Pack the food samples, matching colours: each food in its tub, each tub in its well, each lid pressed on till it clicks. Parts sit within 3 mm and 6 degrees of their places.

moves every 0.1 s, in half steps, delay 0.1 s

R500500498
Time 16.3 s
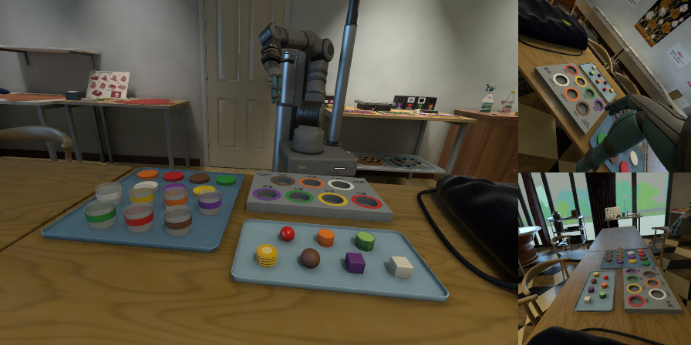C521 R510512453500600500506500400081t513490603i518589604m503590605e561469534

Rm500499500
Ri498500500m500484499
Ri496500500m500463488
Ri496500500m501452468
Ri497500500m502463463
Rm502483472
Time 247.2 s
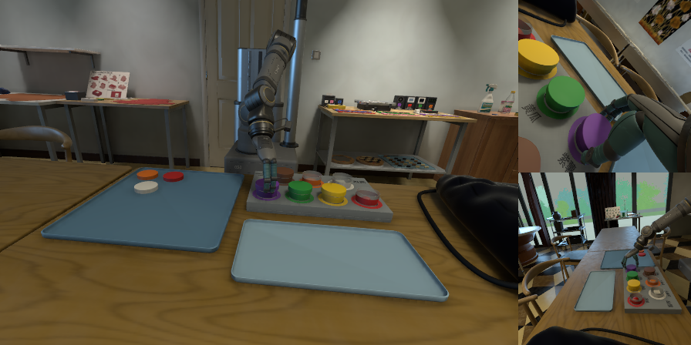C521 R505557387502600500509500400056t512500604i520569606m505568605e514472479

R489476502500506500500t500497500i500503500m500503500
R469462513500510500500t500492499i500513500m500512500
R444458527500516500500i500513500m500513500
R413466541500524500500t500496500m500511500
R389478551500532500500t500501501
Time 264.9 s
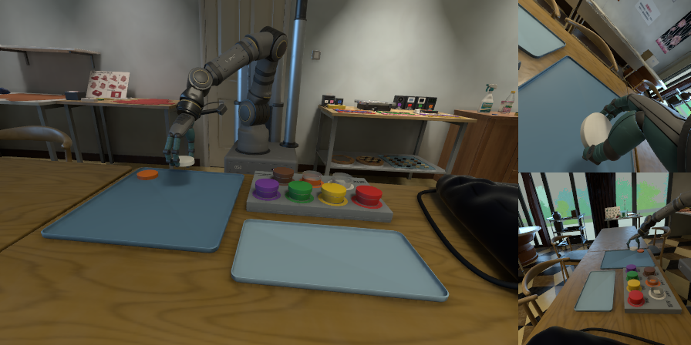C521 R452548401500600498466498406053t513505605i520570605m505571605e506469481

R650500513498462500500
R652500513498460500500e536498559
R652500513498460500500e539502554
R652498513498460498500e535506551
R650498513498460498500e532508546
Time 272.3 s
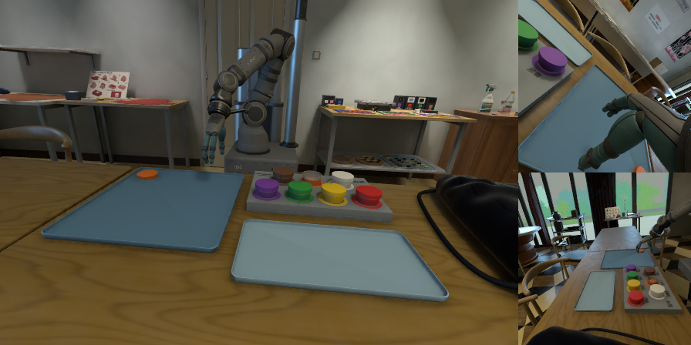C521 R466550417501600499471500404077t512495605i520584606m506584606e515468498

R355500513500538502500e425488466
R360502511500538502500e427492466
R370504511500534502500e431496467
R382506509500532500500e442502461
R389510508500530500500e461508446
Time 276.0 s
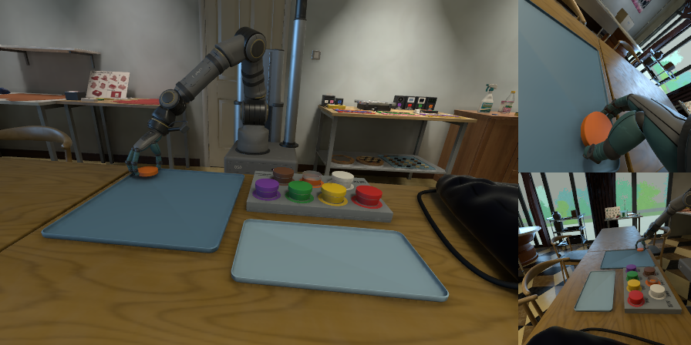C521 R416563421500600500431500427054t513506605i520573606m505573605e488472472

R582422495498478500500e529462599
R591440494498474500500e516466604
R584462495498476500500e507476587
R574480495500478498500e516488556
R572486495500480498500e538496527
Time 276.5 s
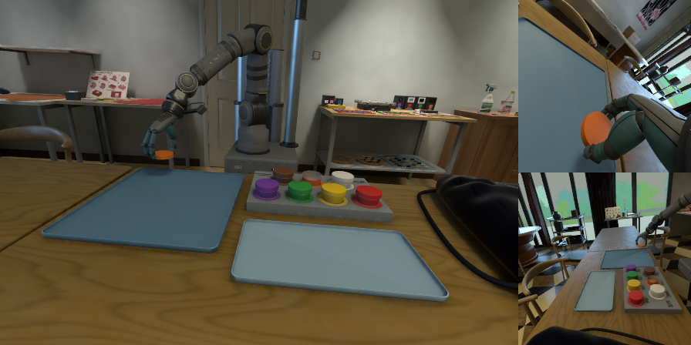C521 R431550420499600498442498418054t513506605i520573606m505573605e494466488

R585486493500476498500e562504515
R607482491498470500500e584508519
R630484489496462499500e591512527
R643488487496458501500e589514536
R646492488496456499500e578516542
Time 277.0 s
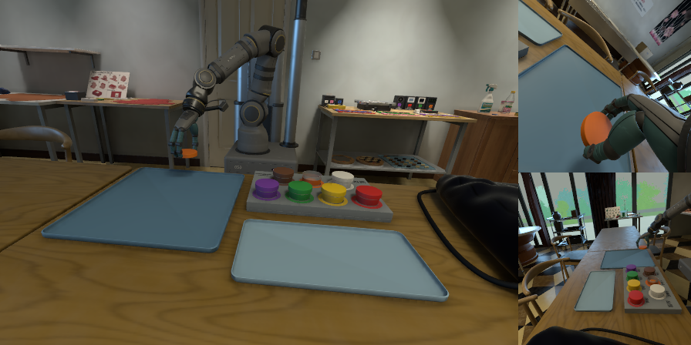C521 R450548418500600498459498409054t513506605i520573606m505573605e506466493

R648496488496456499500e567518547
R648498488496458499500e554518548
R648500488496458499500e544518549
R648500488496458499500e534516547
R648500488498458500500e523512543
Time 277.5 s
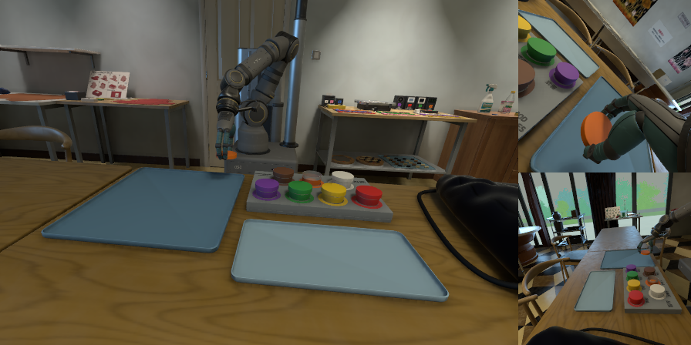C521 R479547415500600495486495401054t513506605i520573606m505573605e519469501

R646500488498458500500
R646500488498456500500
R648500488496456497500e498502522
R648500490496456497500e491498515
R644500489496458497500e485494505
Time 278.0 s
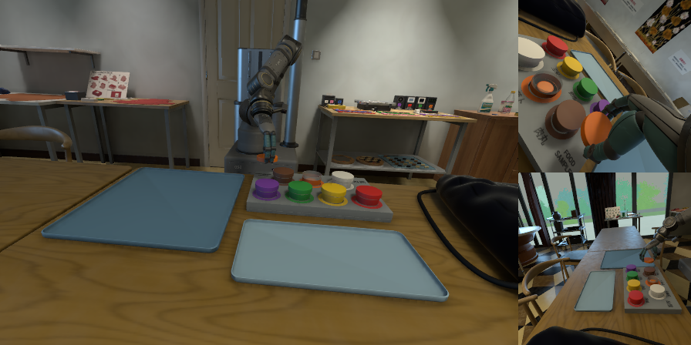C521 R508548412502600494515493401054t513506605i520573606m505573605e523472508

R638498490496460499500e485492495
R622502489498464500500e484490485
R603508492498470500500e484490479
R572512493498478498500e482490476
R545514496e482490478
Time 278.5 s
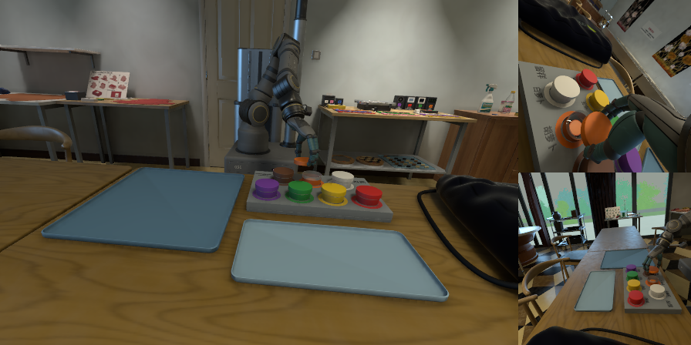C521 R533548410503600493539492408054t513506605i520573606m505573605e521470508

R523512498e484492485
hold
hold
hold
hold
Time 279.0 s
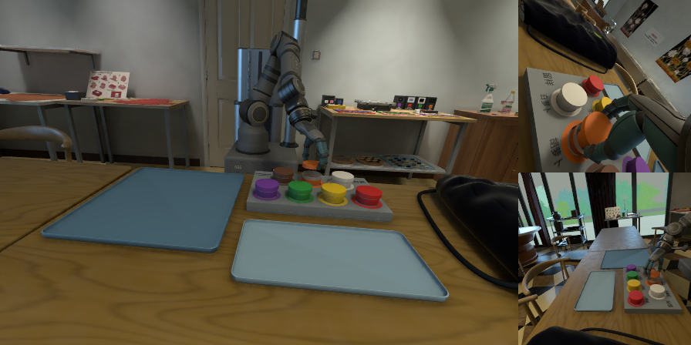C521 R537550410504600492542491410054t513506605i520573606m505573605e518469505

R496516499
R496530499498500500500
R496532499
R498526500
R499516496
R501510494
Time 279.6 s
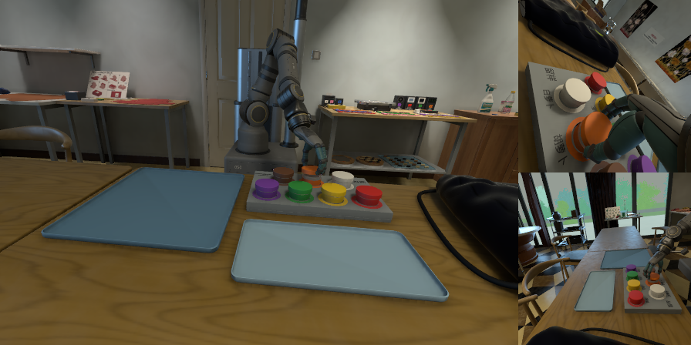C521 R537554410505600491542490410054t513506605i520573606m505573605e514468501

R501506492506500503500
R501508494511500506500
R503510496513500506500
R502510498513500506500
hold
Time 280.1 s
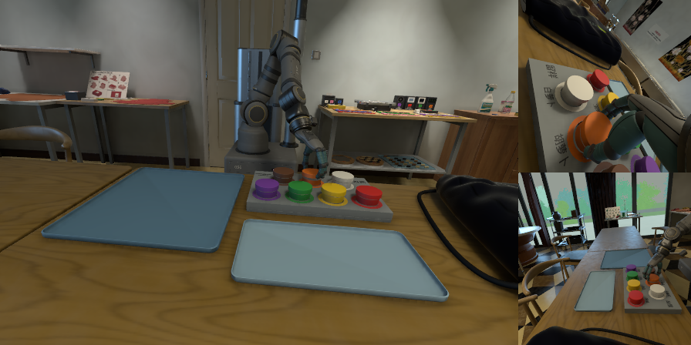C521 R537556409502600495542495410054t513506605i520573606m505572605e519469500

hold
Ri501496500
hold
hold
R498500500500498500500t500504500i500498500m500498500
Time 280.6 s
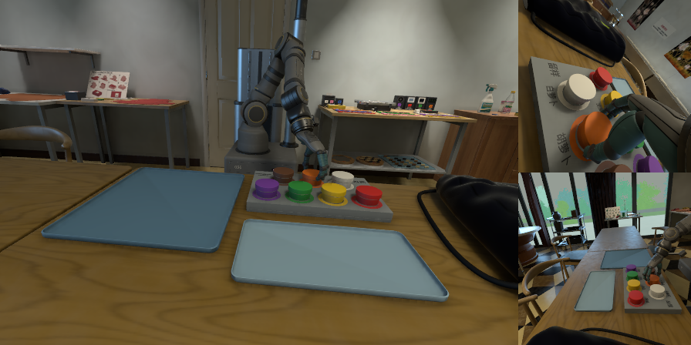C521 R537557409501600499542499409054t513506605i521572606m505572605e523471499

R498500500500496500500t500501500i499500500m499500500
Rt500499500i499501500m500501500
R498498500500496500500t500498500i499502500m500502500
R498494500t500498500i500502500m500502500
R498486500t500497500i500503500m500503500
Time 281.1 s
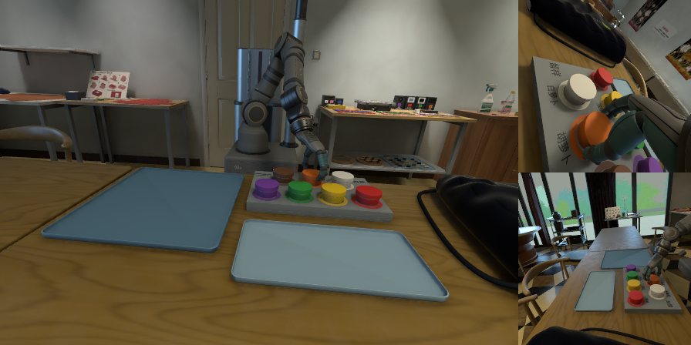C521 R537557409501600499544499410057t513505605i520574605m505574606e522471499

R500476500502502500500t500495500i500505500m500505500
R500468500
R500468500502504500500
R498474500
Rt500499500
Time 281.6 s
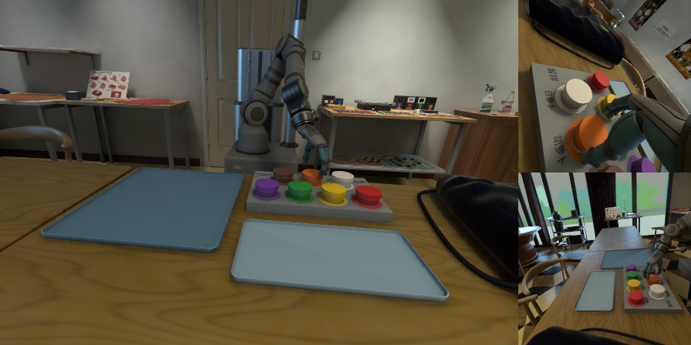C521 R538552409500600500543500410067t513500605i520579606m505579606e523471502

hold
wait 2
Rt500502500i500498500m500498500
Rt500508500i500493500m500492500
Rt500511500i500489500m500489500
Rt500511500i500489500m500488500
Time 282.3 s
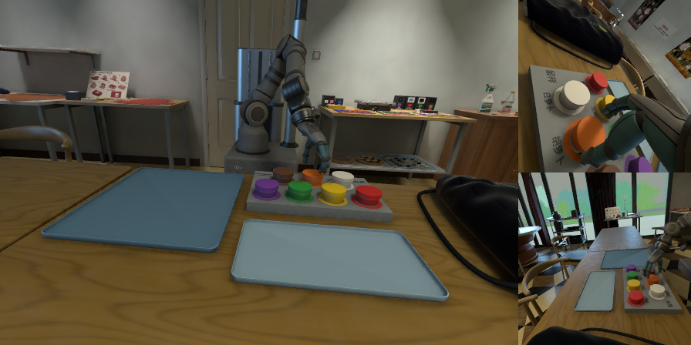C521 R537551409500600500543500410063t513501605i520577606m505577606e524472503

Rt500511500i500489500m500488500
Rt500510500i500496500m500494500
Rt500503500i500495500m500495500
Rt500503500i500496500
Ri500498499m500498499
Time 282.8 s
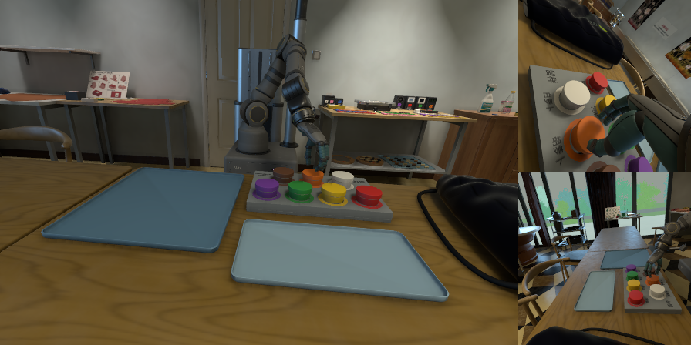C521 R537551409500600500543500410035t513516605i520564606m505563606e524472503

Rt500507499i500496499m500496499
R498502500t500501500i500499500m500499500
R498514500t500504499i500497500m500498500e493496493
R498530500t500498500i500501500m500501500e489494484
R498538500t500499500m500501500e488494477
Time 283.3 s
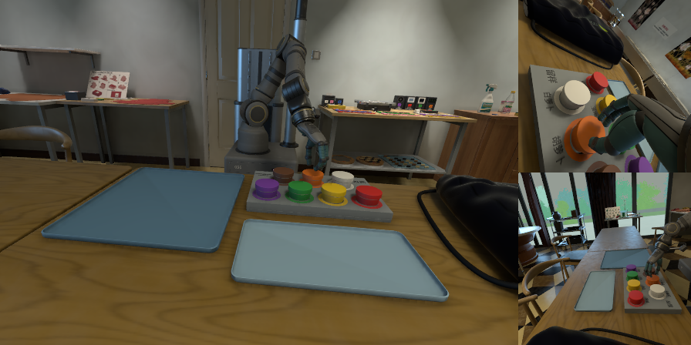C521 R537552409500600500543500410028t513519604i520560605m505559605e524472503

R498538500e490496478
R498528502e493496484
R498524502i500501501m500502501e496498491
R498508502t500499501e500500502
R498490500i500501501m500502501e502502513
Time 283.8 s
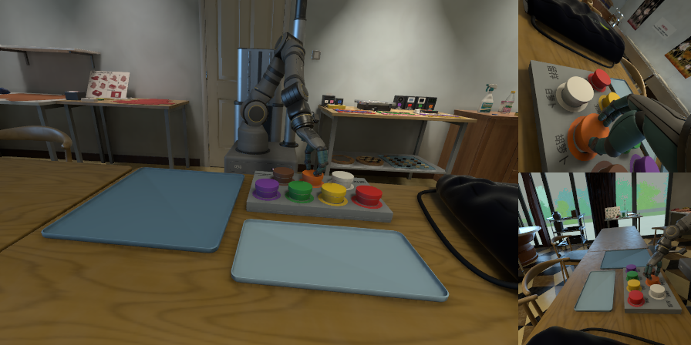C521 R537555409501600500543499410029t513519604i520560605m505559604e523471500

R486476501500504502500e500502522
R469464503500508502500m500502501
R438464503500516500500m500501500
R412478504500524500500m500499500
R402492505500526500500
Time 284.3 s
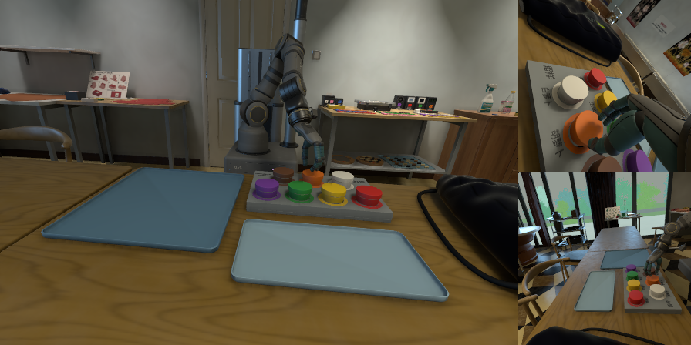C521 R534551410500600500540500408031t513518605i520561606m505562606e523471503

R409502506500524500500e492494509
R434510506500518500500
R457518504
R475526502
R486532499
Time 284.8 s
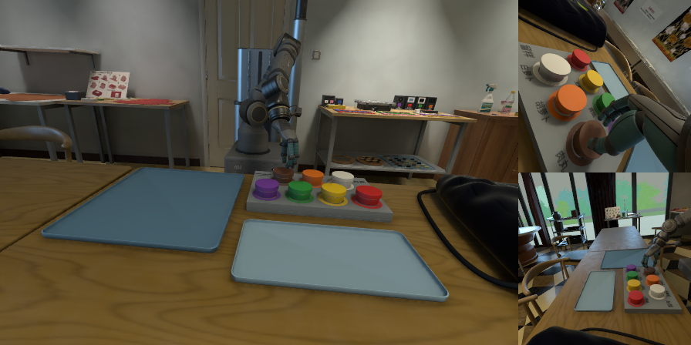C521 R518551411500600500526500404031t513517605i520561606m505560605e521470505

R494534499
R498534500
R498528502
R498524502t499501500m500501500
R500510500
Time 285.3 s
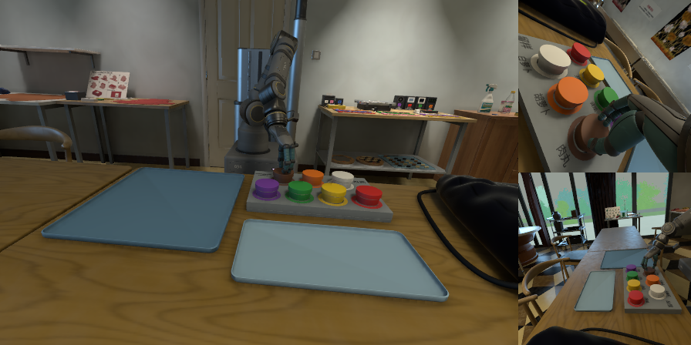C521 R517555411500600500525500403031t513517605i520561605m505560605e518469502

R498492498t499501500i500499500e506504511
R491476482500504500500t499501500e511506504
R480464462500508500500t499502500e510506488
R464464428500514500500t500501500e507504450
R449478399500518502500
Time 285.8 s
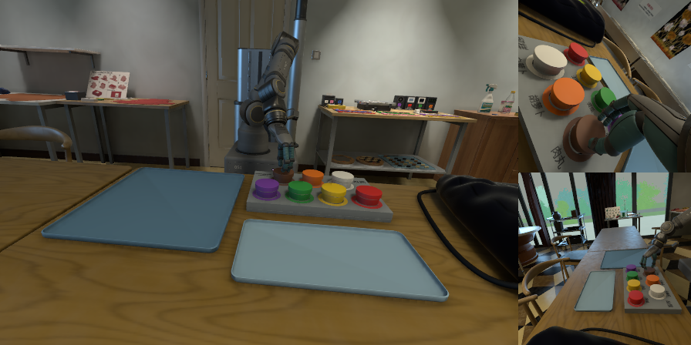C521 R516552409500600500524500403030t513518605i520560605m505561605e520470502

R445492390500520500500t500499500
R447502399498520500500
R461512424
R474520451498510500500
R485528473
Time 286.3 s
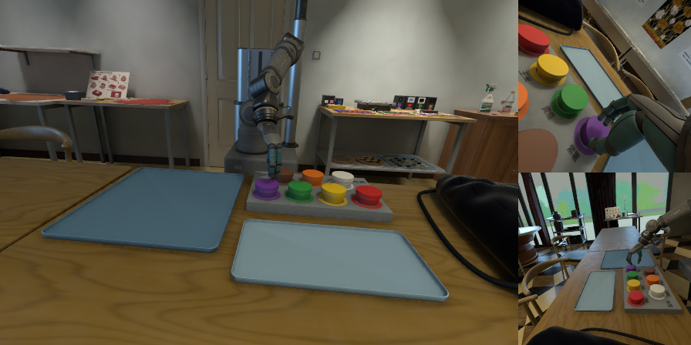C521 R507550391500600500512500401030t512518605i520560605m505561605e522473486

R492532488
R494534497
R498534502
R498528502i500501500
R498524502502500500500
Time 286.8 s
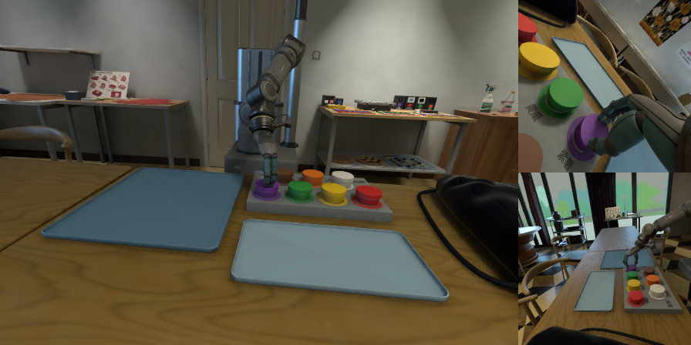C521 R505555388500600499510499400030t513518604i520560605m505561605e522475481

R500508500
R502492498
R513476498502496500500
R531464497500492500500
R560466497500486500500
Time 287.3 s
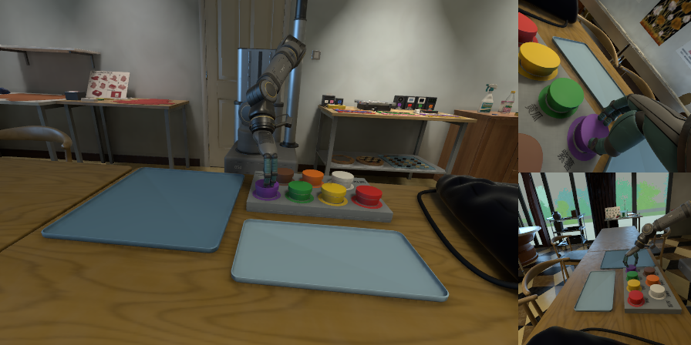C521 R505554388500600500510500401031t513518604i520561605m505561605e523475481

R586478495500480500500
R594492495500478500500
R588502496500478500500
R565512498
R541520497500490500500
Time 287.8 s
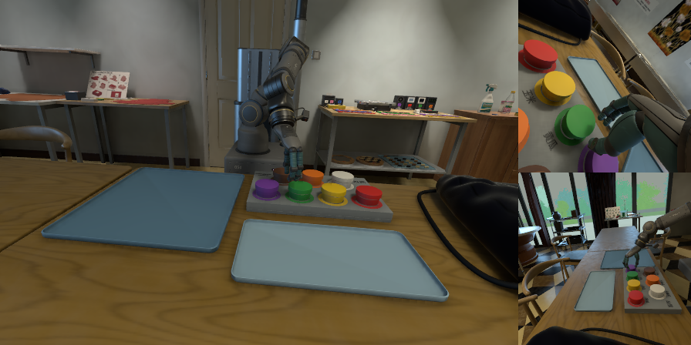C521 R520550387500600500522500402031t513518605i520561605m505561605e526476483

R521526498
R506530499
R500532500
R498532502
R500528502t500501500
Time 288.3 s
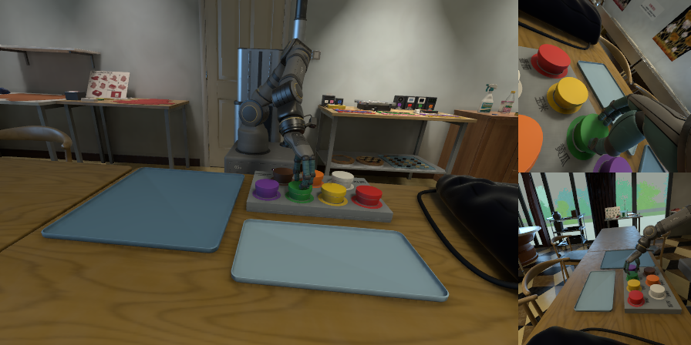C521 R525554386500600500526500403031t513517605i520561605m505561605e528478482

R500524502
R500508500
R500492500
R500482500
R498474500t501505500i500498500m500498500
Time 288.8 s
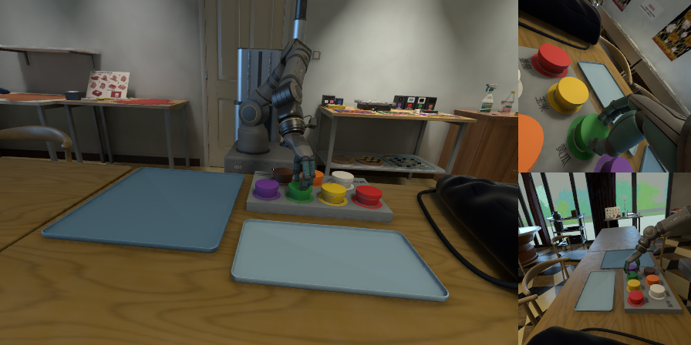C521 R525555386500600500526500403031t512518604i520561605m505561605e528478482

R498476500t501500500i500499500m500499500
Rt500499500
Ri500501500
hold
R498498500
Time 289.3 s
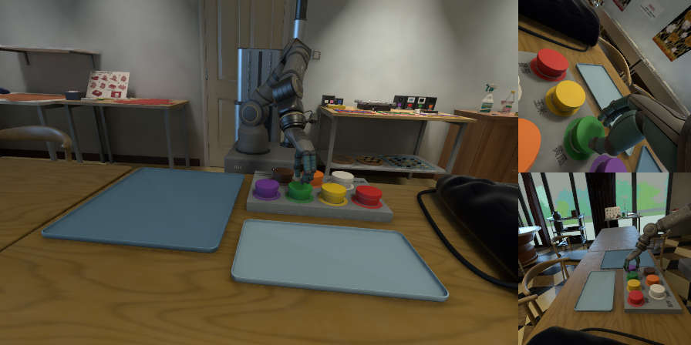C521 R525551386500600500526500403029t513518604i520560605m505560605e527477483

hold
R502498500500498500500
R516494499500496500500e496496501
R537488497500492500500e502500502
R564488495500486500500e510506502
R587492493500482498500e520514500
R591500494500480498500
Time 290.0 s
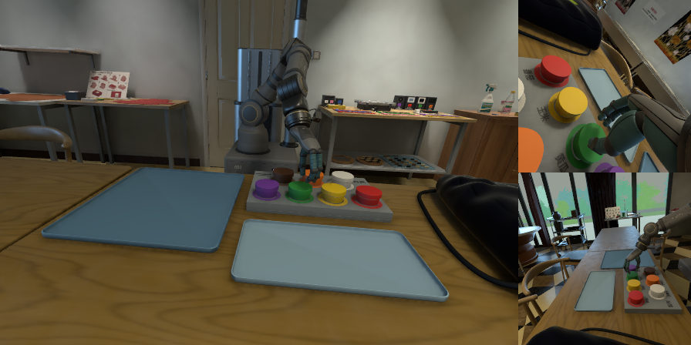C521 R530550386500600500529500404030t513518604i520561605m505560605e528477483

R582506495500482498500
R560512497500486500500
R537518499
R518524499
R506530501
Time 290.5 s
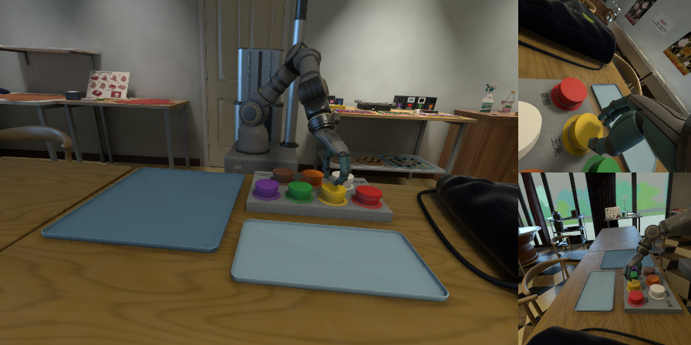C521 R544551385500600500540501408030t513518604i520561605m505560605e532481482

R500534500
R498534502
R498528502m500501500
R498524502
R498508500
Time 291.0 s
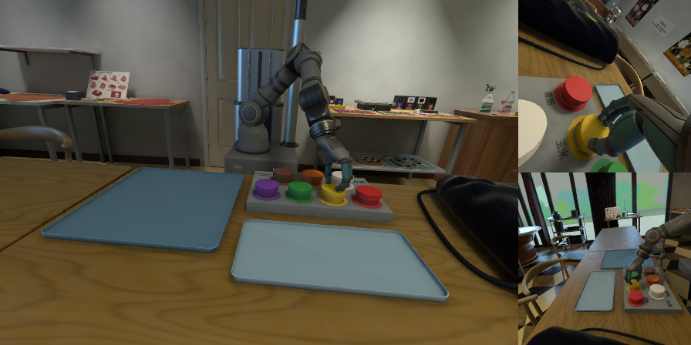C521 R545555385500600499540499408030t513518604i520561605m505560605e532481481

R502490498m500501501
R513476498500496500500t500502500m500499500
R531464497500494500500t500507499i499497500m500497500
R560464497498488500500t500499500i500499500m501500500
R588478496500484500500t500498500m500501500
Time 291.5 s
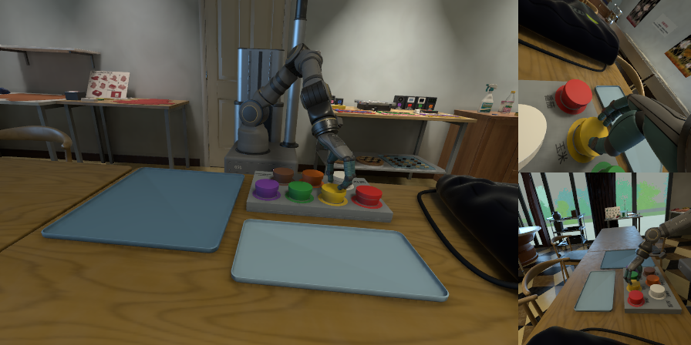C521 R547552385500600500541500409028t513520604i520560605m505560605e532482482

R596492495500482500500i500501500
R590502496500484500500
R565512498500488500500
R541518497500492498500
R521526498
